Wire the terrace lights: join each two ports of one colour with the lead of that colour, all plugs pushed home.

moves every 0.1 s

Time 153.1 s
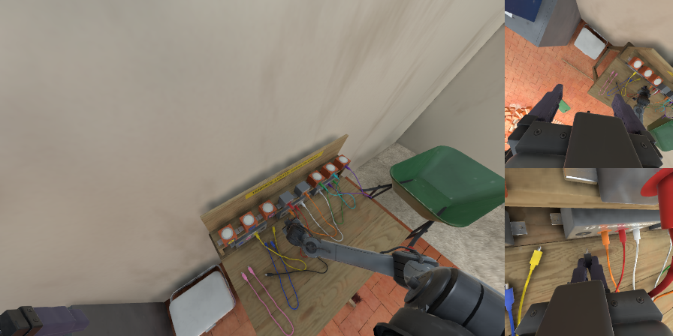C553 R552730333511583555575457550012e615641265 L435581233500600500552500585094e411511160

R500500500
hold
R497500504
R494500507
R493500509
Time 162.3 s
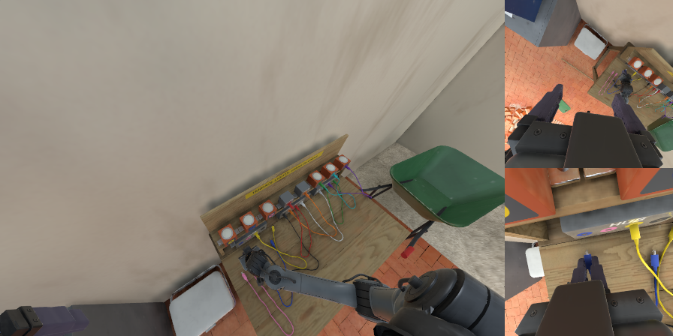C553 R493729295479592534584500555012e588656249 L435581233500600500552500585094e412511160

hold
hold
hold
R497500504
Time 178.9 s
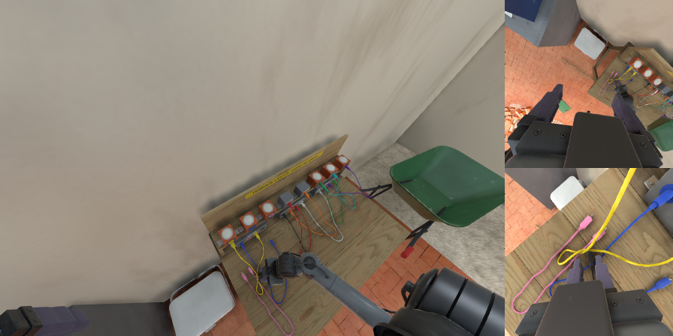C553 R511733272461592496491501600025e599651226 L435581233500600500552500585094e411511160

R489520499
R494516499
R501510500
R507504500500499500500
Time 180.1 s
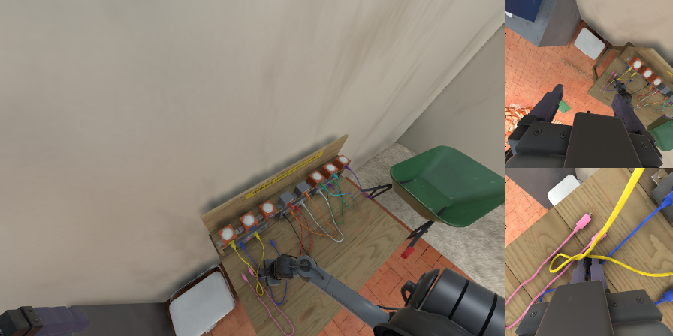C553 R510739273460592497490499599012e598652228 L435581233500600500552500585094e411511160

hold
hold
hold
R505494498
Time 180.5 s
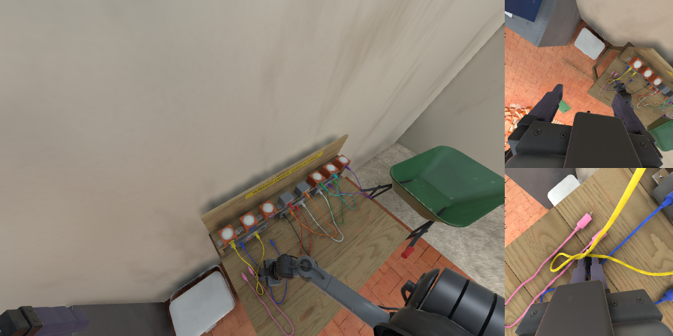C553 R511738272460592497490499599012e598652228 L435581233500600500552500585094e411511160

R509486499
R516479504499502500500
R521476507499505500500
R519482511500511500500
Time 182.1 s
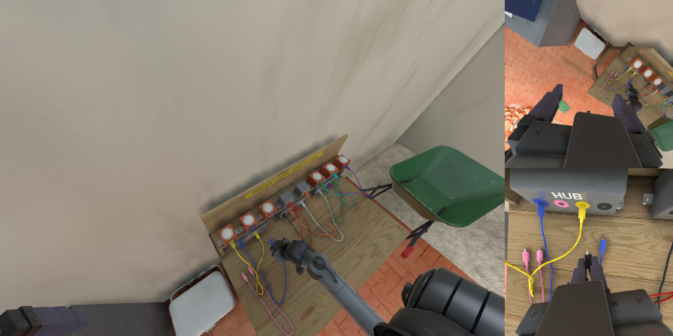C553 R526724300472592527569500573012e595649215 L435581233500600500552500585094e411511160

R493504530500517500500
R493505529500516499500
R493506525500514499500
R494509518500508500500
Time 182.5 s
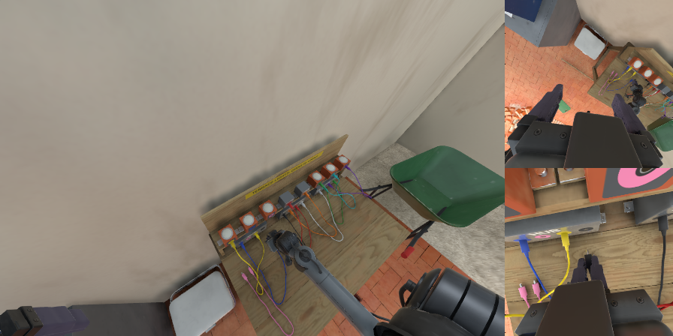C553 R522726312479592532583500555012e588654223 L435581233500600500552500585094e411511160

R496511511
R498507505
hold
hold
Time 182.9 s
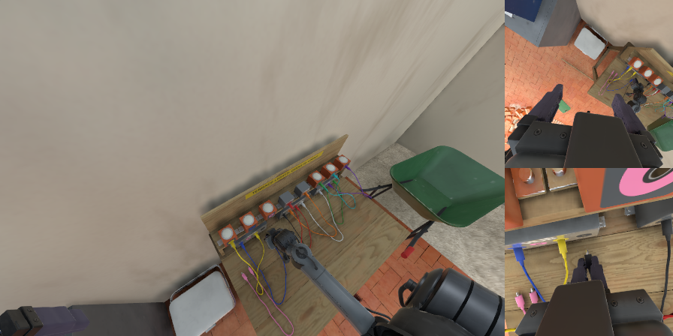C553 R522729314479592532584500555012e586655226 L435581233500600500552500585094e411511160

R497500503
R494500508
R493500510
R493500510
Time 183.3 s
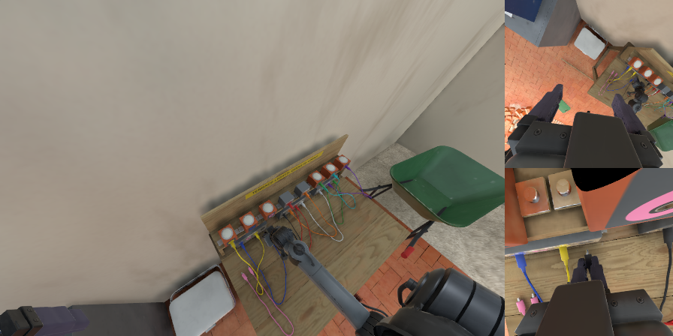C553 R519729317479592532583500555012e584656228 L435581233500600500552500585094e411511160

R494500508
R494499508
R495499508
R494499508500500500500
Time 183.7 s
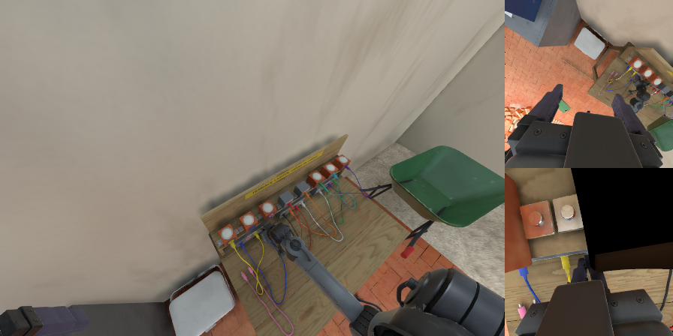C553 R517729320479593532584500555012e581657232 L435581233500600500552500585094e411511160

R493498511
R491497513
R491496513
R490495514
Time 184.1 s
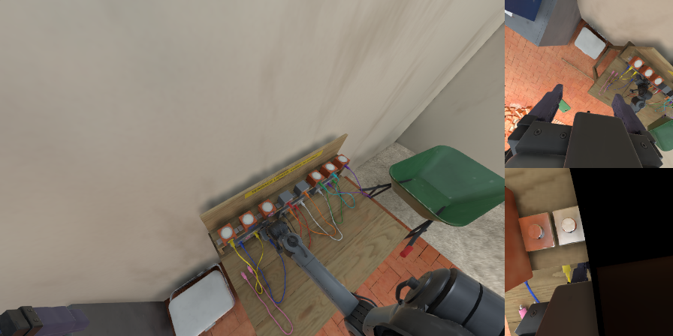C553 R516729322481594529584500555012e579657235 L435581233500600500552500585094e411511161

hold
R491495513
R493496509
R496498505
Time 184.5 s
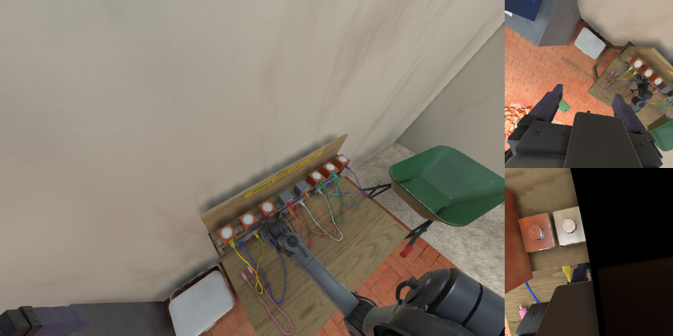C553 R516729322481593530584500555012e579657235 L435581233500600500552500585094e411511160

R498498502
R499499500
R499499500
hold
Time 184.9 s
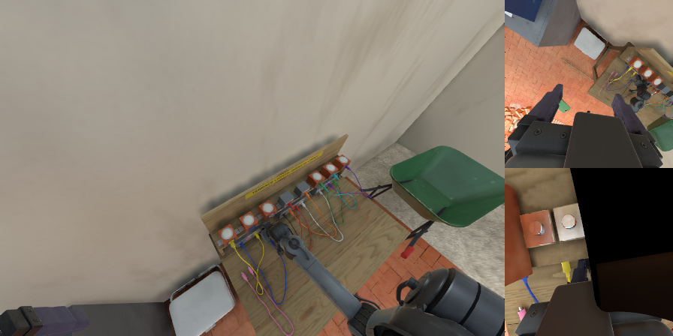C553 R516729321479593532584500555012e580657233 L435581233500600500552500585094e411511160

hold
R499499500500500500513
hold
hold
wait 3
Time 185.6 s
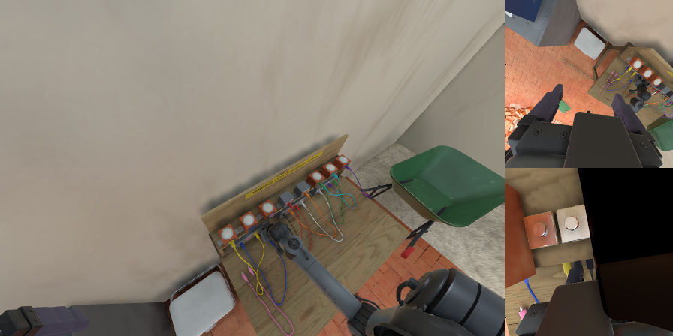C553 R516729321479592532584500555025e581657233 L435581233500600500552500585094e411511160

R502496498
R504489494
R506480486
R507471476500499500500
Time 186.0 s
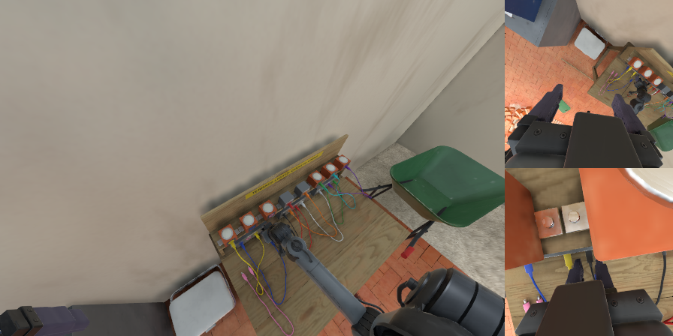C553 R518724318479592532584500555025e583656229 L435581233500600500552500585094e411511160

R507467467500498500500
R505467462500498500500
R497470459501497500500
R487475457501497500500
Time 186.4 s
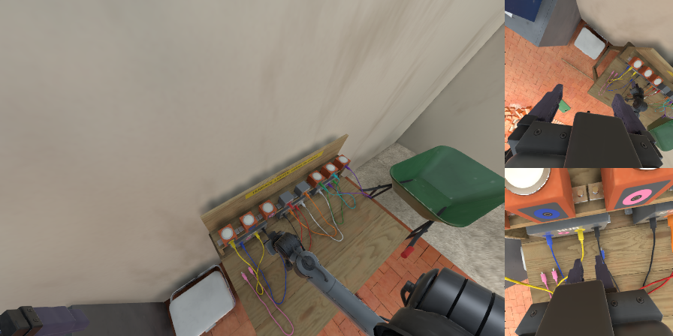C553 R519709302478592532582500558025e597651222 L435581233500600500552500585094e411511160

R476484457500497501500e532495541
R467493460500498501500e507504550
R463499463500498500475e484510549
R463503465500498500500e471511543
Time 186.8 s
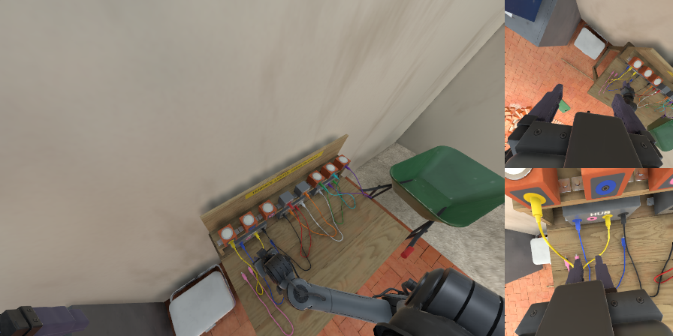C553 R506705284476592532580500561025e602652243 L435581233500600500552500585094e411511160

R471505471500498500500
R480504480
R488503488
hold
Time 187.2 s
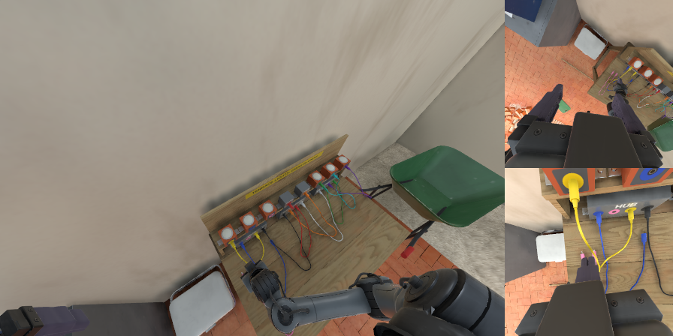C553 R496707275475592531579500562000e592655251 L435581233500600500552500585094e411511160

R499500498
hold
hold
hold
hold
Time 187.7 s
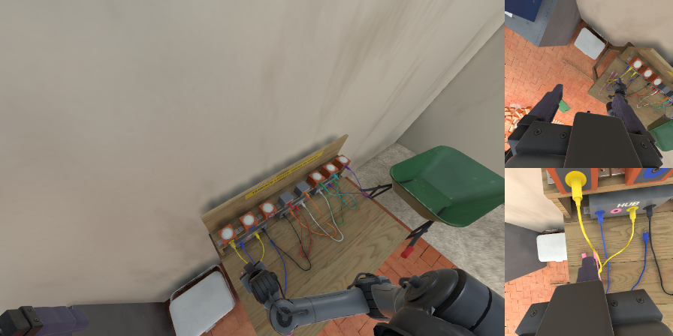C553 R496707275475592531578500562000e591655251 L435581233500600500552500585094e411511160

R500507498
R499514497
R499523496
R499528498500501500500
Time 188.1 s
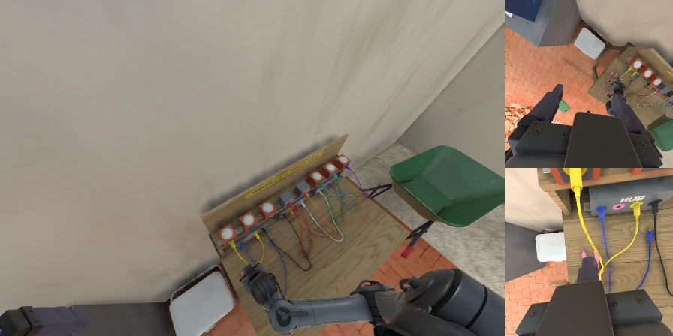C553 R495713274475592531579500562000e592655245 L435581233500600500552500585094e411511160

R500532498
R500532499
R501531500
R501530501
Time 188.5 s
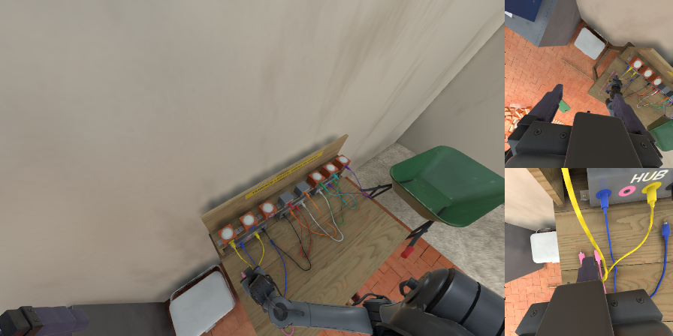C553 R495727273476592531579500561000e591655237 L435581233500600500552500585094e411511160

R503525502
R506518505
R508509508
R508502510500500500525
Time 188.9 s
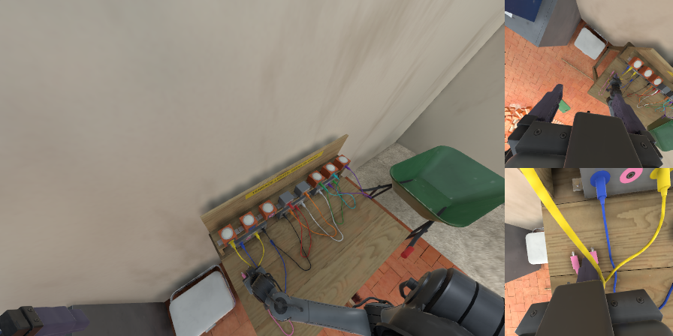C553 R498735276476592531579500561000e591655235 L435581233500600500552500585094e411511160

R506500506
hold
R500500500
hold
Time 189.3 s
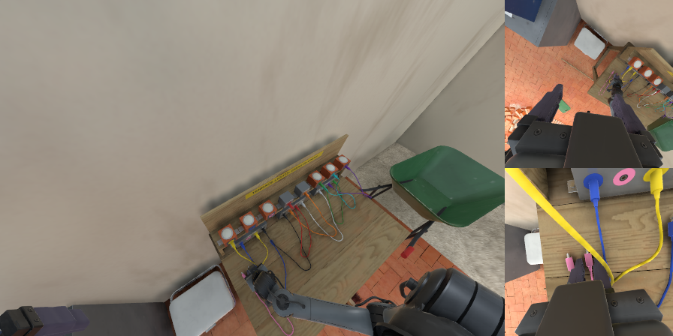C553 R499735277476592531579500561025e592655235 L435581233500600500552500585094e411511160

hold
hold
hold
R500504500
R500508500
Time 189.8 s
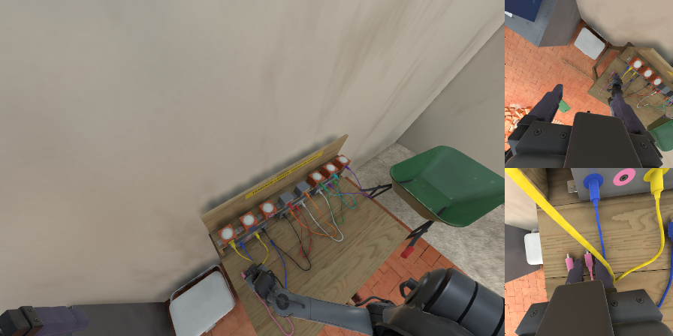C553 R499736277476592531579500561025e592655235 L435581233500600500552500585094e411511160

R500509500
R500508500
R500505500
hold
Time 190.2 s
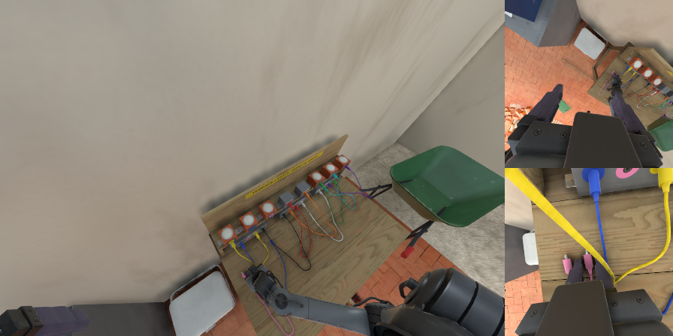C553 R499739277476592531579500561025e591655235 L435581233500600500552500585094e411511160

hold
R500500500500500500475
hold
hold
hold
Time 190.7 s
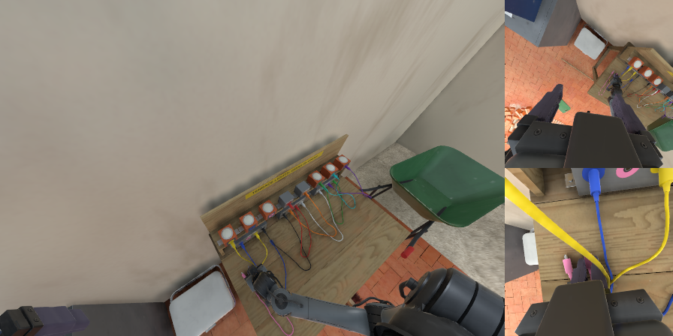C553 R499739277476592531579500561012e591655235 L435581233500600500552500585094e411511160

hold
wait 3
R504498495
R508494489
R507482486
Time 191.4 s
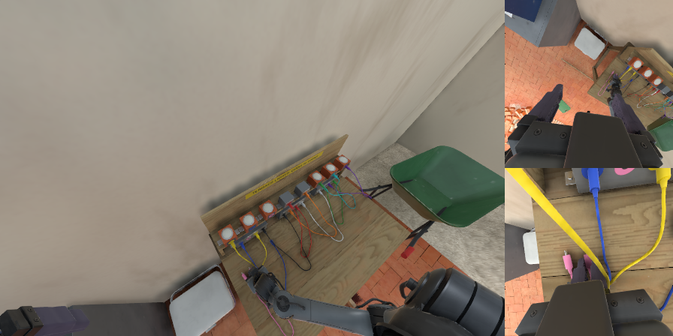C553 R501738275476592531579500561012e593654234 L435581233500600500552500585094e411511160

R503470486e514496503
R507465484
R517466482500501500500
R530475485500502500500
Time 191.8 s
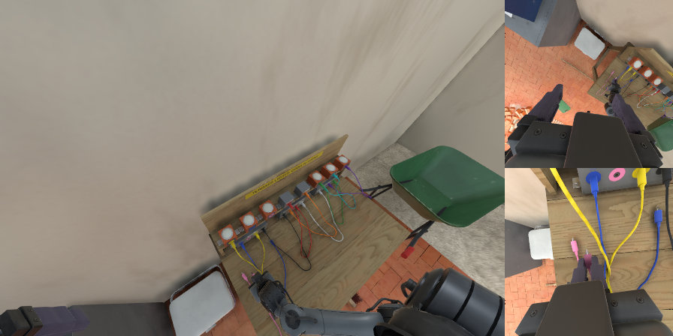C553 R505724268476592531579500561012e601652235 L435581233500600500552500585094e411511160

R536486495500502500500
R527495517500502500500
R511501535500502500500
R493503543500502500500
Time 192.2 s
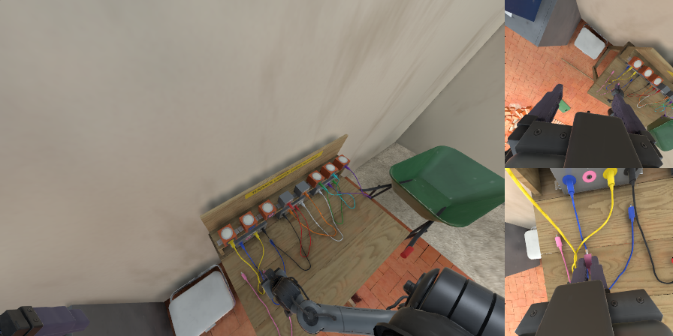C553 R516720273477592532581500558012e611647236 L435581233500600500552500585094e411511160

R482505543500502500500
R478505543500502500500
R479505542500502500500
R482510536500502500500
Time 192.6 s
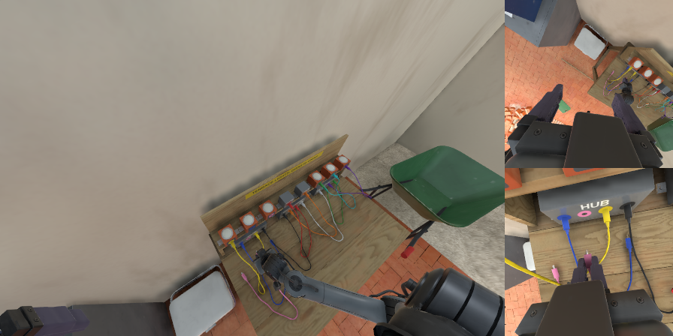C553 R507723293478592533583500556012e600652239 L435581233500600500552500585094e411511160

R485515527
R491515516
R496513508
R499508503
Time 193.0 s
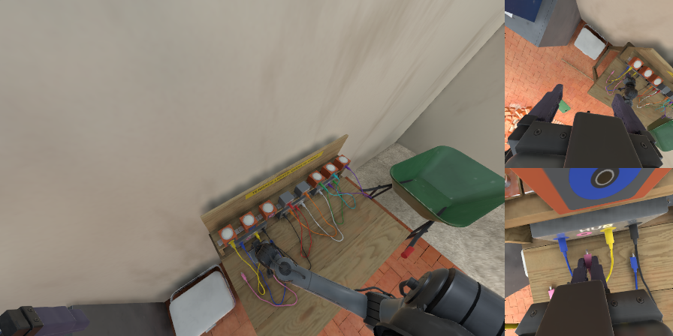C553 R503729301478592533584500555012e591655240 L435581233500600500552500585094e411511160

hold
hold
hold
R497500504
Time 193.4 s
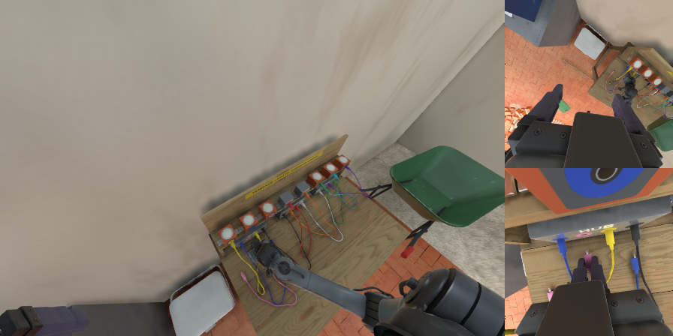C553 R503730301478592533584500555012e591655240 L435581233500600500552500585094e411511160

R494500508
R493500510
R495500509
R495500509
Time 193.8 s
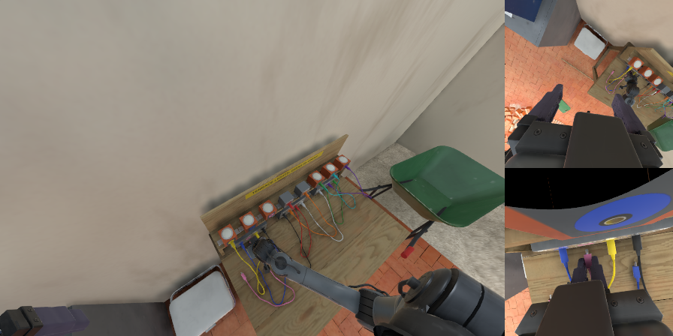C553 R500730305478592533584500555012e587656242 L435581233500600500552500585094e411511160

R494500509
R494499508
R494498509
R492497512
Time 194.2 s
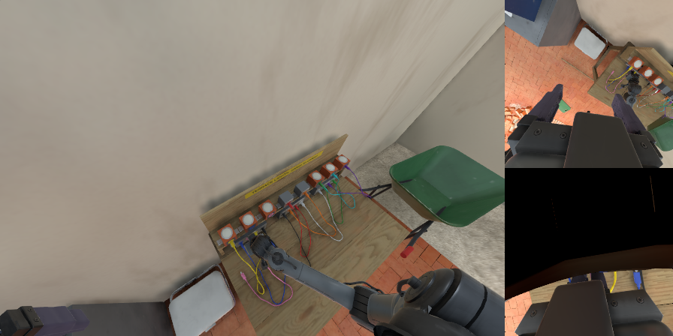C553 R498730308479592532584500555012e584657244 L435581233500600500552500585094e411511160

R490496515
R489496517
R489495516
R489495517
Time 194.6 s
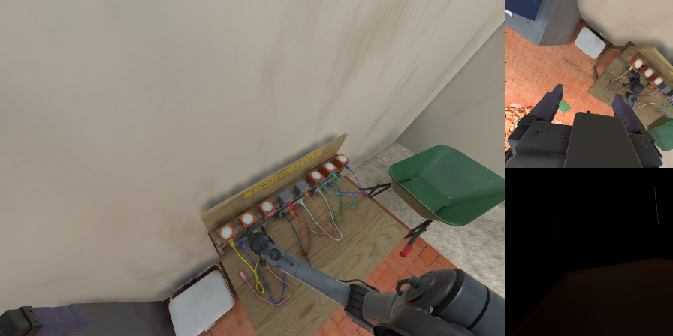C553 R497730309481593530584500555012e581657246 L435581233500600500552500585094e411511161

R489495516
R492496511
R496498506
R498499503
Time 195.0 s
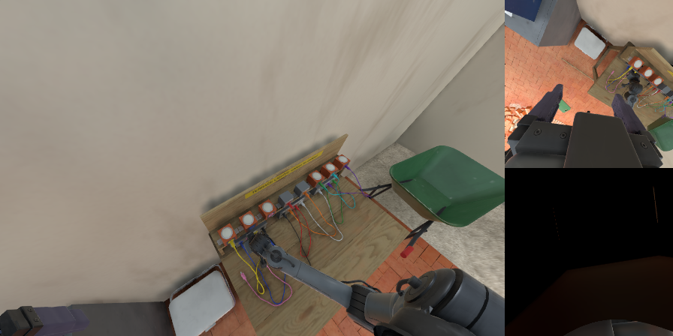C553 R498730309480593532584500555012e582657245 L435581233500600500552500585094e411511160

R499499500
R500499500
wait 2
R500499500500500500513
hold
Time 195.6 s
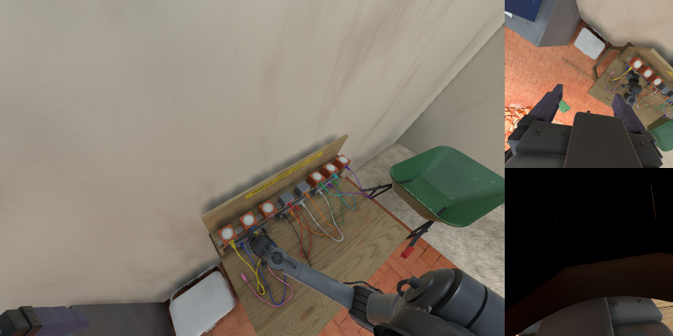C553 R498730309479592533584500555012e584657244 L435581233500600500552500585094e411511160

hold
hold
hold
hold
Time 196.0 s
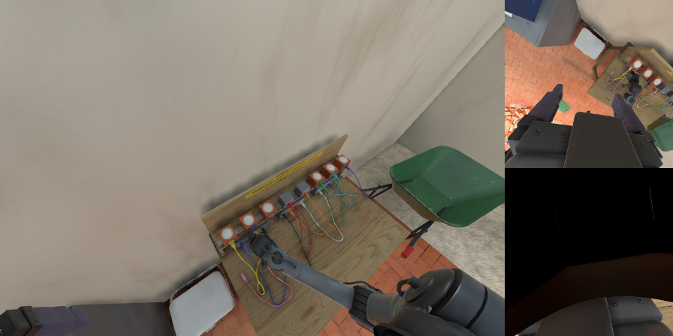C553 R498729309478592533584500555025e584657244 L435581233500600500552500585094e411511160

R501497498
R503490495
R513486495
R527485497499501499500
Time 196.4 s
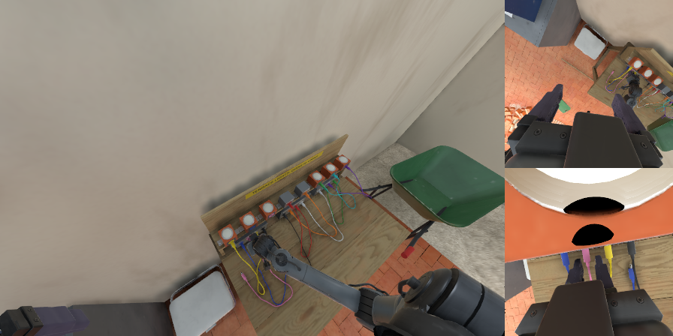C553 R502725307479592533584500555025e587656243 L435581233500600500552500585094e411511160

R538488501497501498500
R545494506496500498500
R546499508496500498475
R544500508496501497500
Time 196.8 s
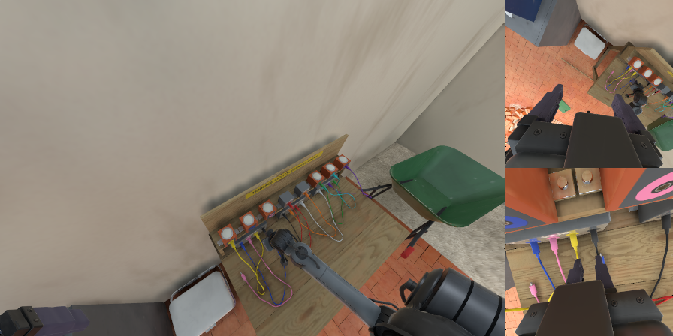C553 R521722309482594527584500554025e593654232 L435581233500600500552500585094e411511160

R536499507497501498500
R526499504498500498500
R515500502
R505500502
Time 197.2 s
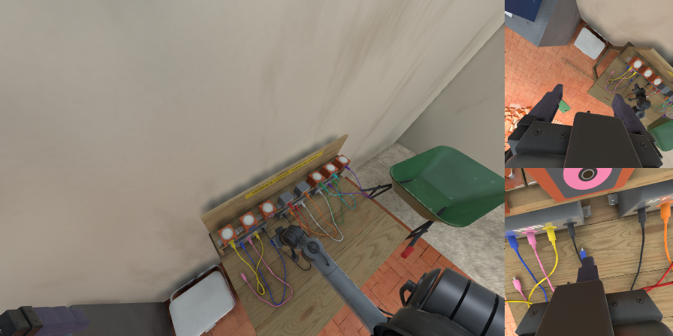C553 R531722311484596525584500554000e591653225 L435581233500600500552500585094e411511160

hold
hold
hold
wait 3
R499500501
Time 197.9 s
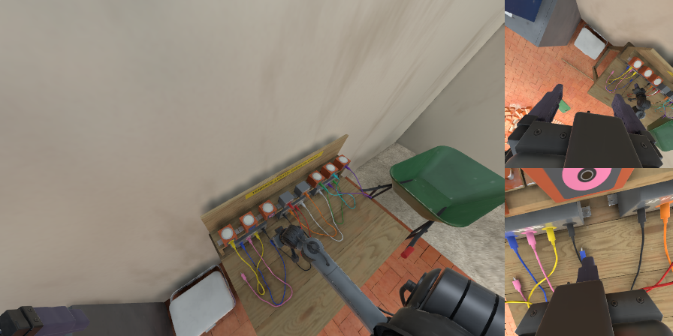C553 R531722311484596525584500554000e591653226 L435581233500600500552500585094e411511160

hold
hold
hold
R496503496
R490507492
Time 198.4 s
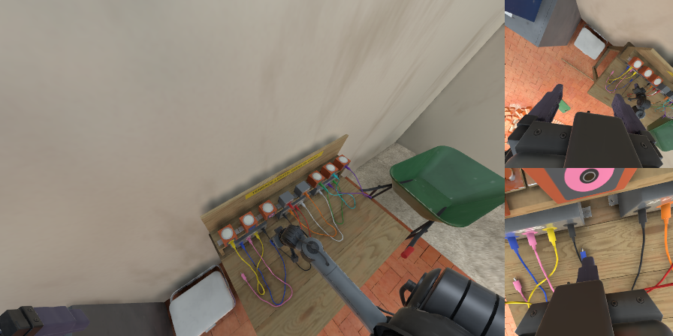C553 R530723311484596525584500554000e592653226 L435581233500600500552500585094e411511160

R483512487
R479517485500499500500
R484523488
R493526494
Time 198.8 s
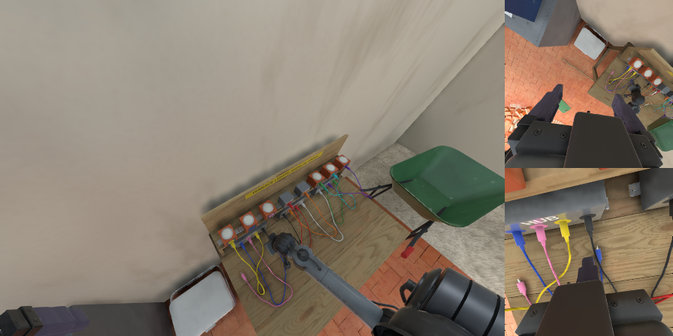C553 R522730305484596525584500554000e594654231 L435581233500600500552500585094e411511160

R503519502
R510509509
R513503510
R511501508499500500525
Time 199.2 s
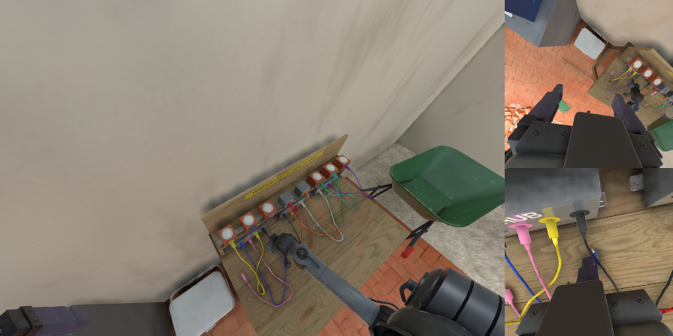C553 R525736308484595525584500555000e593654232 L435581233500600500552500585094e411511160

R507500504
R502500502500500500500
hold
hold
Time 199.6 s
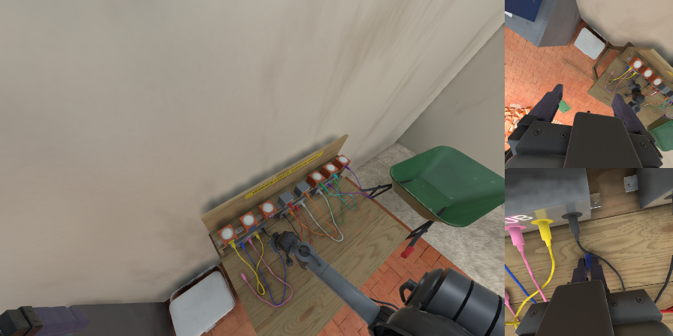C553 R527736309484596524584500555019e593654231 L435581233500600500552500585094e411511160

hold
hold
hold
R500504500
R500508500
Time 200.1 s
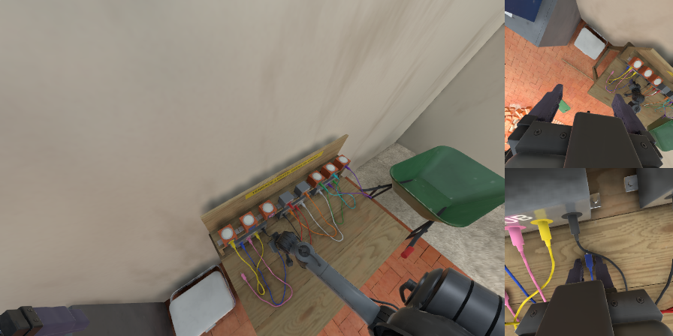C553 R527736309484596524584500555025e593654232 L435581233500600500552500585094e411511160

R500509500
R500507500
R500504500
hold
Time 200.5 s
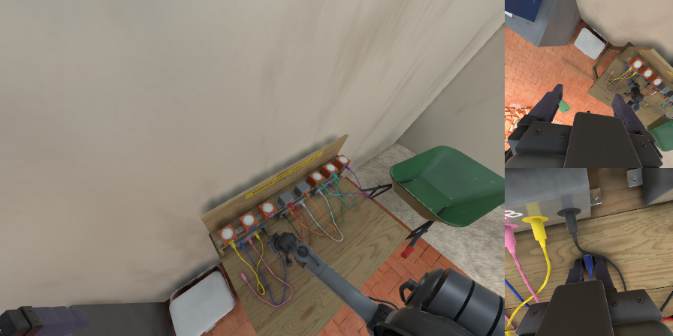C553 R527740309484596524584500555025e592654232 L435581233500600500552500585094e411511160

hold
R500500500500500500475
hold
hold
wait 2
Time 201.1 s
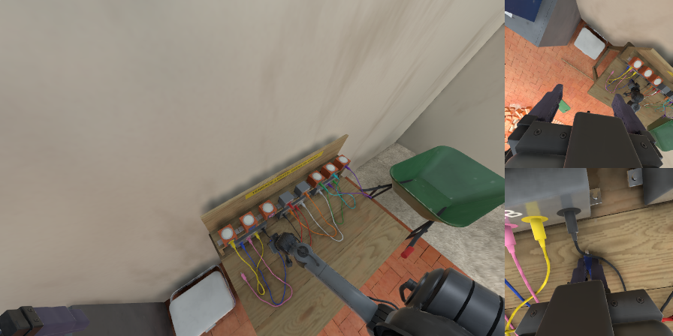C553 R527740309484596525584500555012e592654232 L435581233500600500552500585094e411511160

hold
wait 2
R504499495
R507495489
R505483486
